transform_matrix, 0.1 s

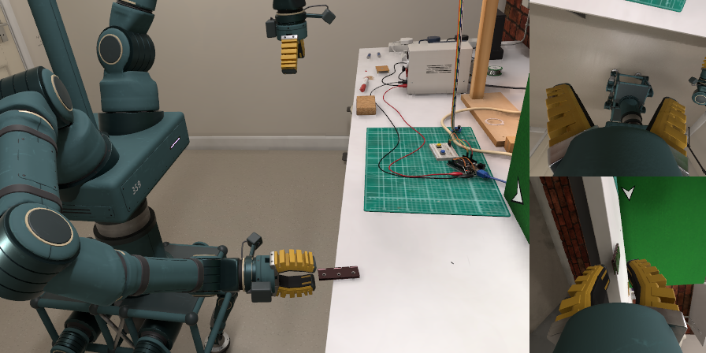R 559 -223 759, 98 21 -7, 7 1 100, 28. L 488 179 1035, 0 0 -100, 0 -100 0, 87. Camera 666 -812 1324, -24 83 -50, 97 21 -11
right matrix: -0.207 0.073 0.976 0.559 0.978 0.014 0.206 -0.223 0.001 0.997 -0.074 0.759; gripper: 0.028
left matrix: 1.000 0.000 0.000 0.488 0.000 -1.000 0.000 0.179 0.000 0.000 -1.000 1.035; gripper: 0.087

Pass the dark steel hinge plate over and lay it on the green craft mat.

right matrix: -0.206 0.002 0.979 0.572 0.979 -0.001 0.206 -0.220 0.002 1.000 -0.002 0.754; gripper: 0.026
